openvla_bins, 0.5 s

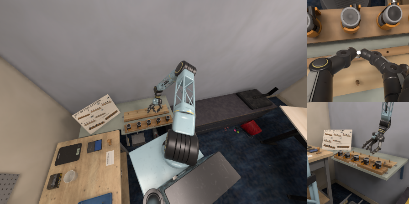R 39 110 1265, -6 91 42, -99 -1 -12, 5, tips 0 -14 175, 30 107 170, 0 14 177, -30 107 170. Base. Camera 2052, 0 -61 -79

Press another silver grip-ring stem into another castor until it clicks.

134 159 101 194 116 137 0 128 128 128 128 122 131 128 128 128 128 121 131 128 128 128
